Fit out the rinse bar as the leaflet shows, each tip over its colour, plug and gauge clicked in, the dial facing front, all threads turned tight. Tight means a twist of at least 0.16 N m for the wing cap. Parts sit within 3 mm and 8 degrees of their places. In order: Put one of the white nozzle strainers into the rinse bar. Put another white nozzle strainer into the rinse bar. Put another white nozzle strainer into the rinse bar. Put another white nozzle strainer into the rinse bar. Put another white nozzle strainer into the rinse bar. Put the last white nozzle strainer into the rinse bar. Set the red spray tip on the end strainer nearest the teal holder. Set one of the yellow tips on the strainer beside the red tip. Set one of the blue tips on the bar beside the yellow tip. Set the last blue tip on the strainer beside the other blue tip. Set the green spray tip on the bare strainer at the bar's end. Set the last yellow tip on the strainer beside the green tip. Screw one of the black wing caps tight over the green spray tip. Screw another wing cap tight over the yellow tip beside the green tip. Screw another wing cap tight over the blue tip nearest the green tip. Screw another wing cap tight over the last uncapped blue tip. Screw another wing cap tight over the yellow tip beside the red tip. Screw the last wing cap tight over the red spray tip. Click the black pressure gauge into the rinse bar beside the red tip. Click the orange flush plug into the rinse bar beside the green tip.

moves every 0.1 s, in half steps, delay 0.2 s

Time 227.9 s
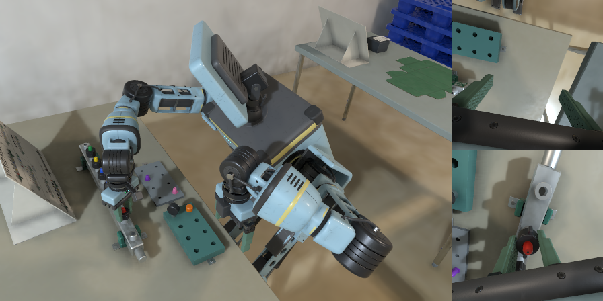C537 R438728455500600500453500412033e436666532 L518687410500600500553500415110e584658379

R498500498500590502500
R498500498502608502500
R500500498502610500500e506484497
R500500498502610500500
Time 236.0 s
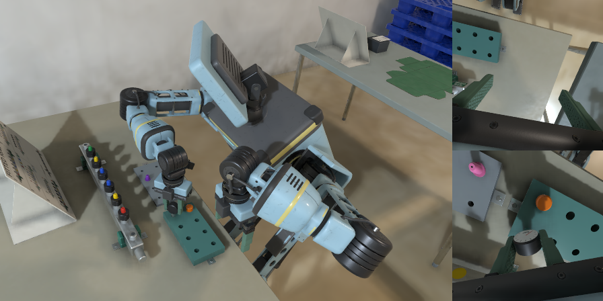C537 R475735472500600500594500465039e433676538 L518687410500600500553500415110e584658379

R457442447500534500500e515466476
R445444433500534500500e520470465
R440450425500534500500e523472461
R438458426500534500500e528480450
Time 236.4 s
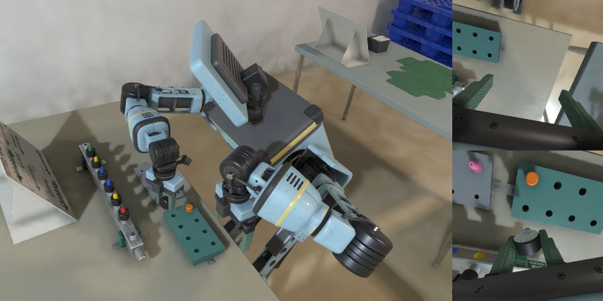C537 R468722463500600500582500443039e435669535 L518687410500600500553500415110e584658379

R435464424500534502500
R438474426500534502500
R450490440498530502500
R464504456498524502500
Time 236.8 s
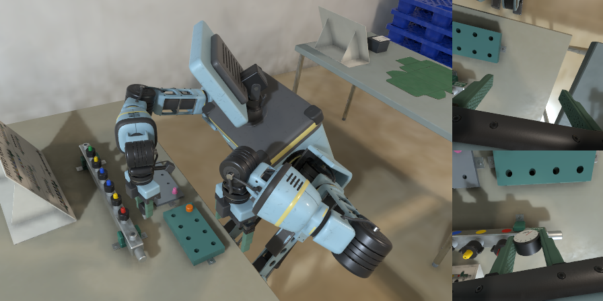C537 R455713447501600501565500424039e441665525 L518687410500600500553500415110e584658379

R481508478500514502500
hold
hold
R500500500
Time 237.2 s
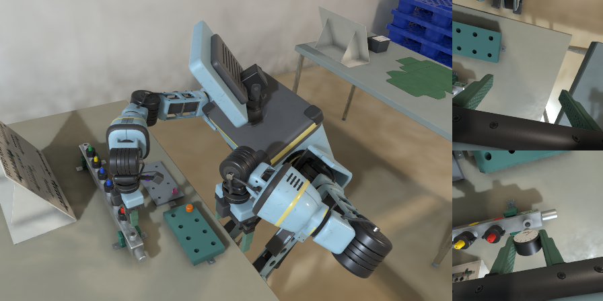C537 R448713439500600501553501415039e446666517 L518687410500600500553500415110e584658379

hold
R500502500
R500516500
R500532500
R500540500
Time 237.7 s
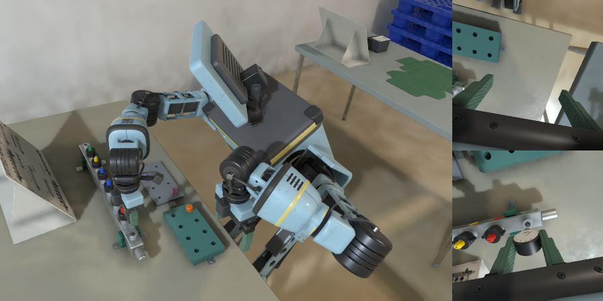C537 R448714439500600501553501415039e446666516 L518687410500600500553500415110e584658379

R500536500498500500500
R500526500
R500514500
R500506500
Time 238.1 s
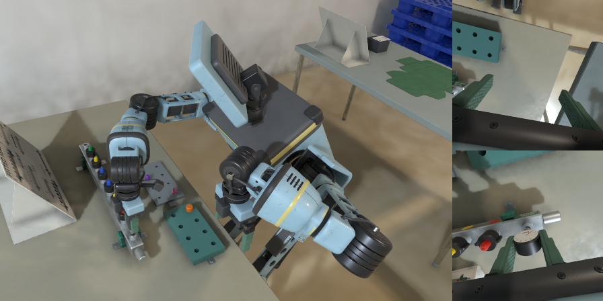C537 R448721439500600500553500415039e445670517 L518687410500600500553500415110e584658379

hold
hold
R500510500
R502520500
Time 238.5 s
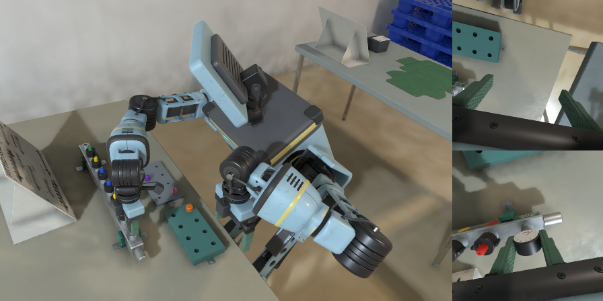C537 R448723439500600500553500415039e444671517 L518687410500600500553500415110e584658379

R502524500
R502526500
R502532500
R502536500
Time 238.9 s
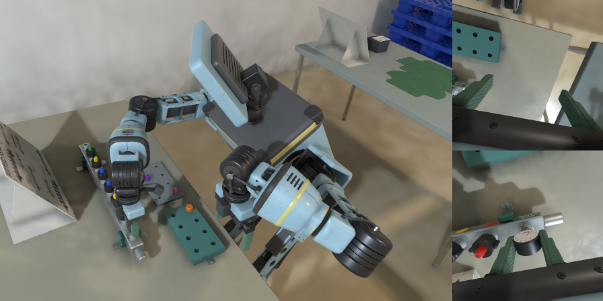C537 R448724439500600499553500415039e444672517 L518687411500600500553500415110e584658379

R502538500502500498500
hold
hold
R502518500
R502504500
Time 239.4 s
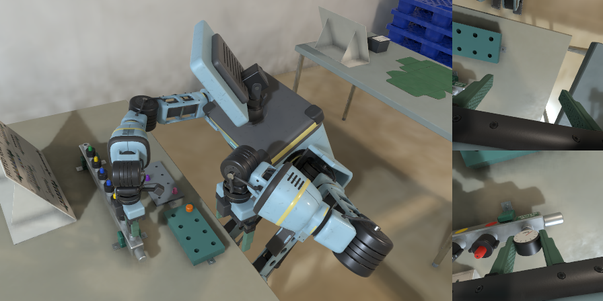C537 R448724439499600499553499415039e444672517 L519687411500600500553500415110e584658379

R502498500
R502496500
hold
hold
R500500500500500500500
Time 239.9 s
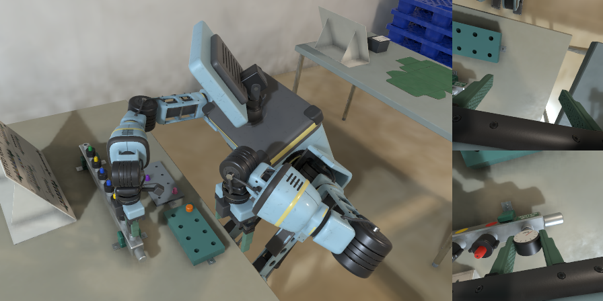C537 R448725439500600499553499415039e444672517 L518687410500600500553500415110e584658379

hold
hold
hold
R500500500500500500518
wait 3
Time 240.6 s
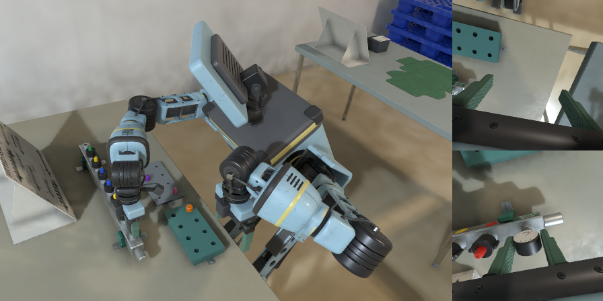C537 R448724439500600499553499415043e444672518 L518687410500600500553500415110e584658379

R500490500502500500500
R500466500
R506448503
R516450516
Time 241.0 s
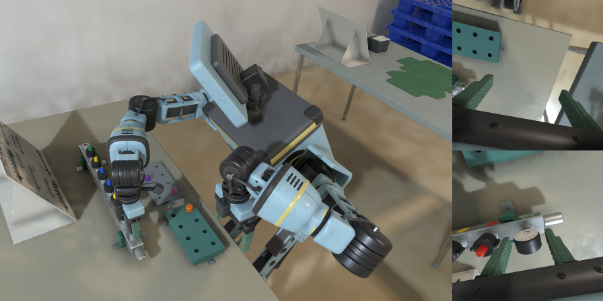C537 R448724439500600499553500415057e444671517 L518687410500600500553500415110e584658379

R530468532
R552492556
R570514573502500498481
R577528581
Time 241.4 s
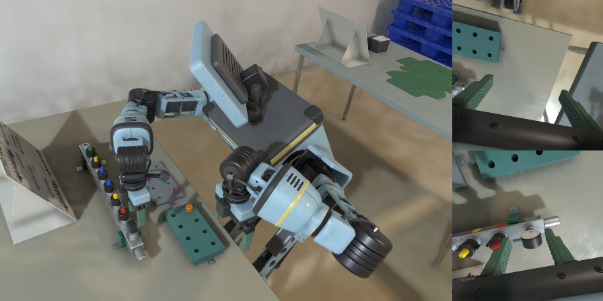C537 R453714444499600500553500415057e443666520 L518687410500600500553500415110e584658379

R581538582e476502548
R581542582500500500500e481506539
R579546580e484510532
R577550577
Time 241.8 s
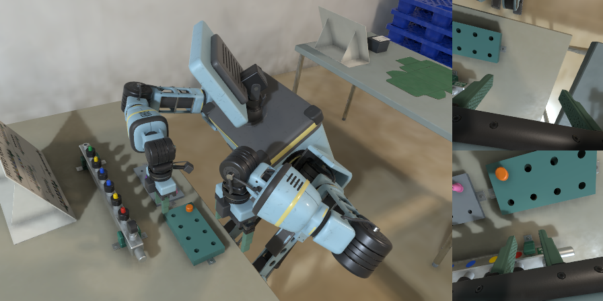C537 R469720462500600500553500415038e437666531 L518687410500600500553500415110e584658379

R568552570
R551548552
R533538534
R514520516
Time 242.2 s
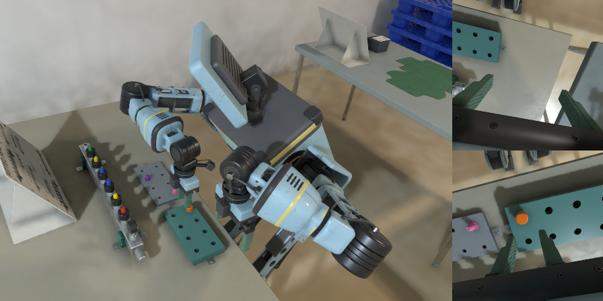C537 R484731477500600499553500415038e434669536 L518687410500600500553500415110e584658379

hold
hold
R500514498
R502526498
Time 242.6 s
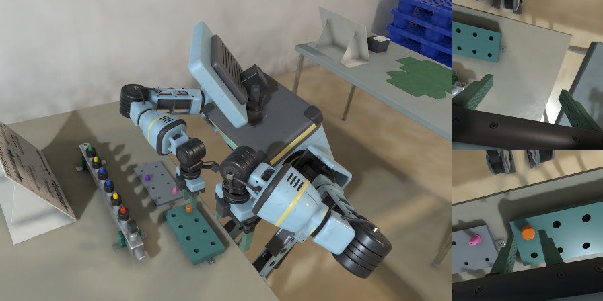C537 R487735480500600500553500415038e434672537 L518687410500600500553500415110e584658379

R502530500
R500524500
R500516500
R500506500500500500463
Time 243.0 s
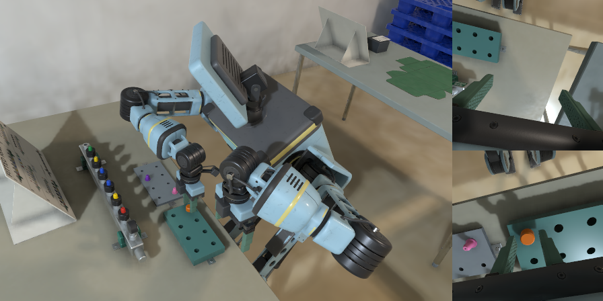C537 R487740480500600500553500416038e434674536 L518687410500600500553500415110e584658379

R500502500
hold
hold
R500496500
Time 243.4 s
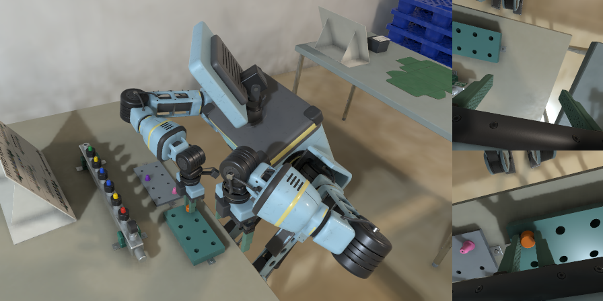C537 R488741480500600500554500416022e434676536 L518687410500600500553500415110e584658379

R498478500
R494456503
R476442515e495462535
R452440531
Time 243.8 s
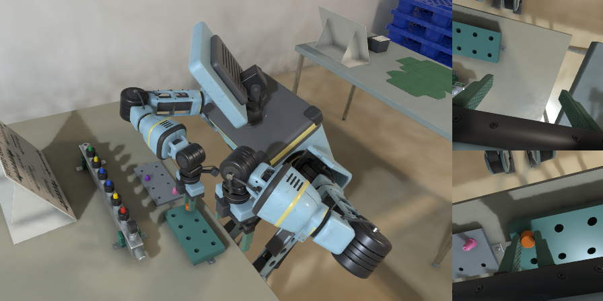C537 R487738480500600500553500416022e434675536 L518687410500600500553500415110e584658379

R429448546
R415458556
R405464559
R403470561e496496607
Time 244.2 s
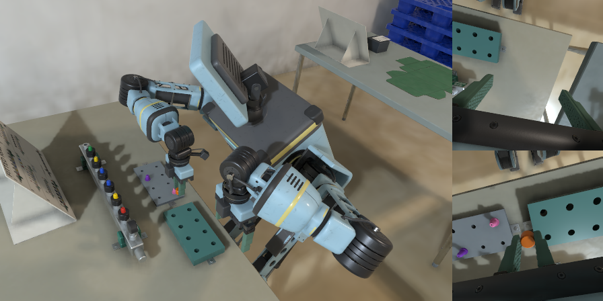C537 R476726488500600499554499416022e431668548 L518687410500600500553500415110e584658379

R405474561e503496600
R405476561
R403480559
R401484561502502500500
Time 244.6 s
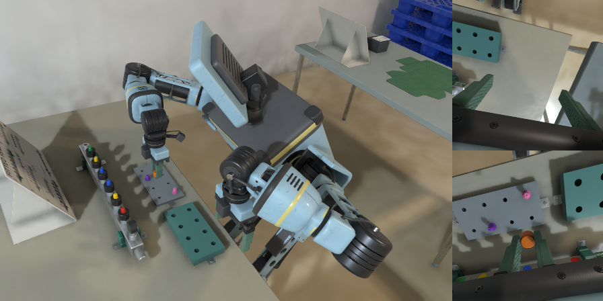C537 R455719501500600500554500416022e429668572 L518687410500600500553500415110e584658379

R401484561
R403486561e519504564
R403488561500500502500
R403488561
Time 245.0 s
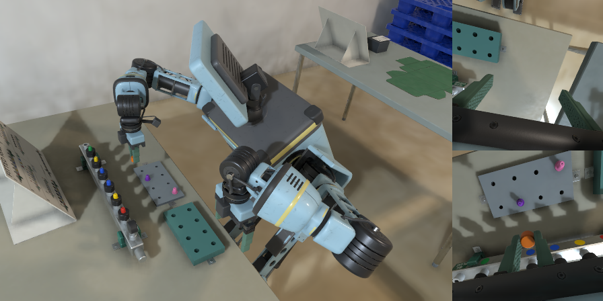C537 R433716514501600500553500415022e432671589 L518687410500600500553500415110e584658379

R401490561
R401494561
R401498561e509502519
R401502561e506500511
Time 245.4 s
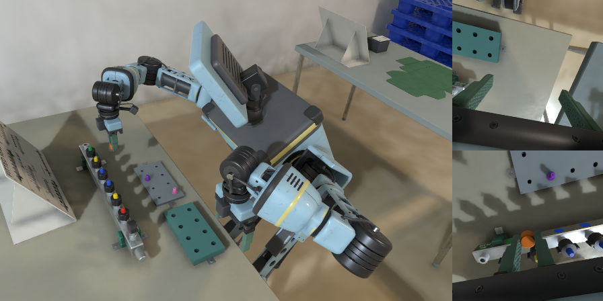C537 R412713527501600500553500415022e435672599 L518687410500600500553500415110e584658379

R403506561e500504502
R409514558500502502500e495506495
R429524544
R453528526
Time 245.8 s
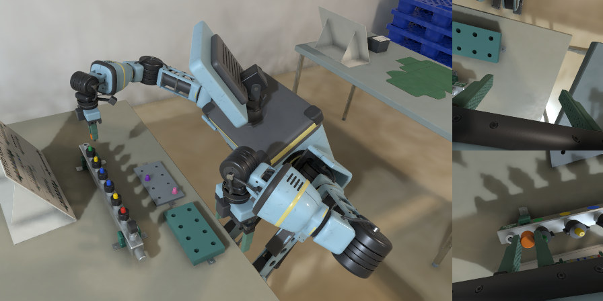C537 R391714540501600500553500415022e436673601 L518687410500600500553500415110e584658379

R477522511
hold
hold
hold
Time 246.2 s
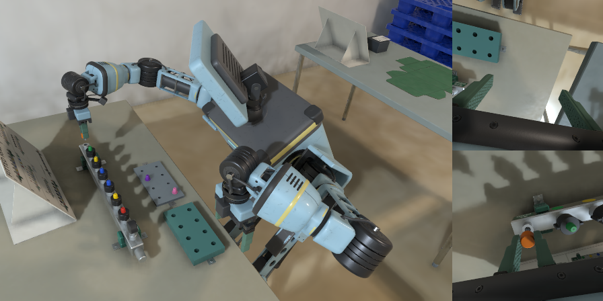C537 R382719545500600500552500415022e436675600 L518687410500600500553500415110e584658379

hold
hold
R498512498
R496526499
R498534500
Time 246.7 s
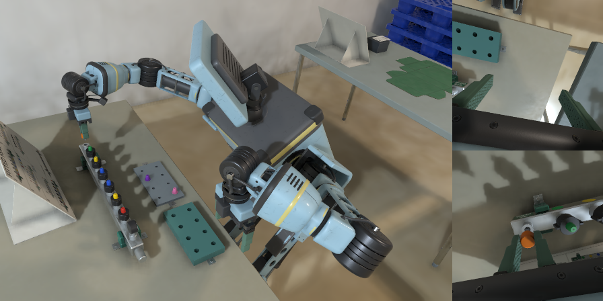C537 R382719545500600500552500415022e436675600 L518687410500600500553500415110e584658379

R500530500
R500522500
R500512500
hold
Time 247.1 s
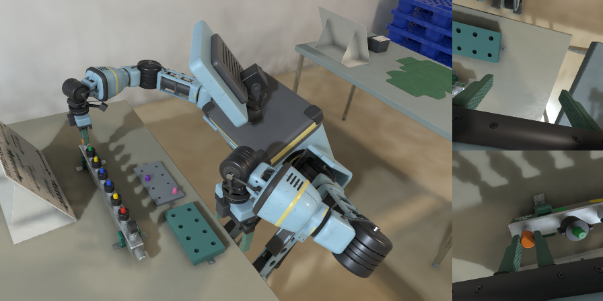C537 R381725545500600500552500415022e436677601 L518687410500600500553500415110e584658379

hold
hold
hold
R500514500
R500524500
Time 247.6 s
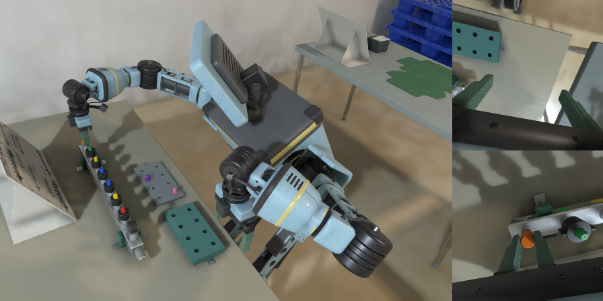C537 R381726545500600500552500415022e436678601 L518687410500600500553500415110e584658379

R500528500
R500532500
R500532500
R500536500
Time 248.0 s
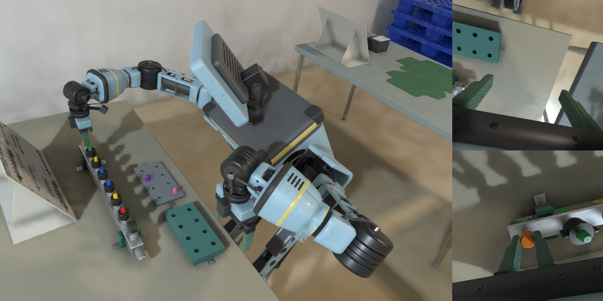C537 R381728545499600500552500415022e436679601 L519687410500600500553500415110e584658379

hold
hold
hold
R500518500
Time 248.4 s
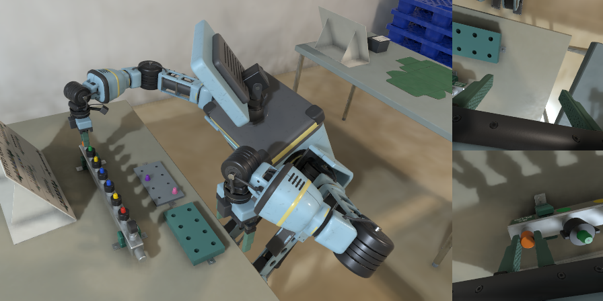C537 R381728545498600500552500415022e436679601 L519687410500600500553500415110e584658379

R500504500
R500498500
R500496500
hold
hold
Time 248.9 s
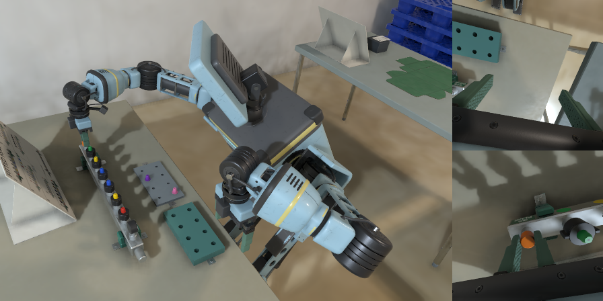C537 R381728545500600500552500415022e436679601 L518687410500600500553500415110e584658379

R500496500500500500515
hold
hold
hold
R502490500
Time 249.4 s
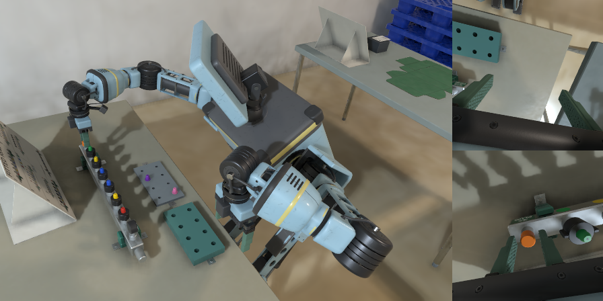C537 R381727545500600500552500415037e436679601 L518687410500600500553500415110e584658379

R504468499
R522448495
R549440489e512474517
R577442484500500498540
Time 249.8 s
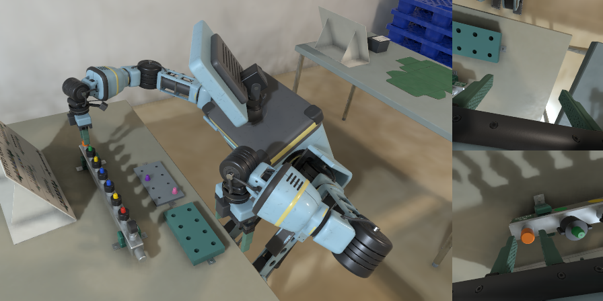C537 R382723545500600500552500415037e436678601 L518687410500600500553500415110e584658379

R594452481500500498540
R602464480500500500540
R606474480
R608480478
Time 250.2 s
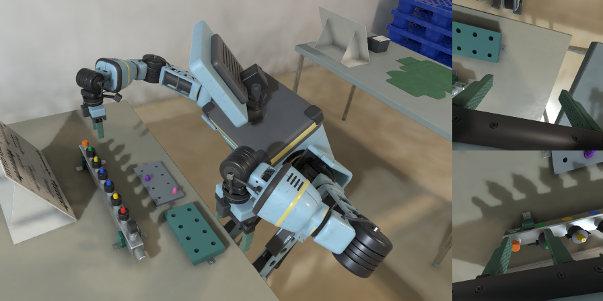C537 R399711542500600500552500415061e439673606 L518687410500600500553500415110e584658379

R608482478
R608486478
R608490478e504484503
R596494481
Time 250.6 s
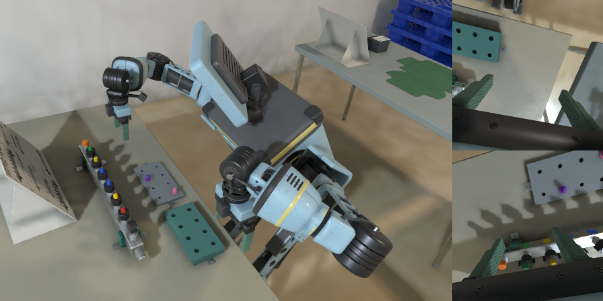C537 R422707537499600500552501415080e441673610 L518687410500600500553500415110e584658379

R575498484
R547502490
R522502495
hold
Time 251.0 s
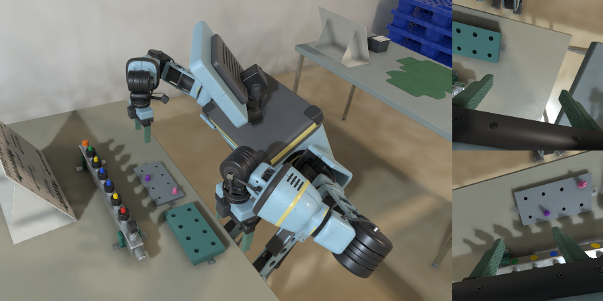C537 R441706534499600500552501415080e442670610 L518687410500600500553500415110e584658379

hold
hold
hold
hold
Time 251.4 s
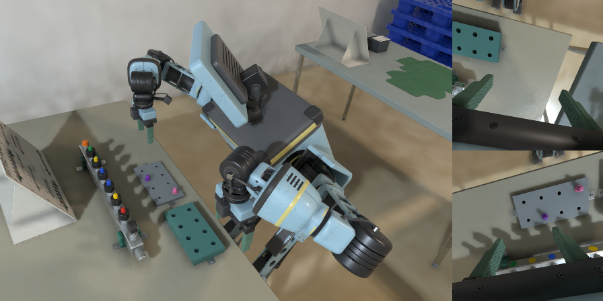C537 R442706534500600500552500415080e442670609 L518687410500600500553500415110e584658379

hold
hold
hold
hold
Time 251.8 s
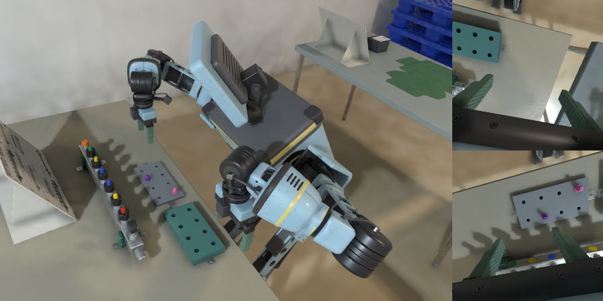C537 R442706534500600500552500415080e442670609 L518687410500600500553500415110e584658379

done
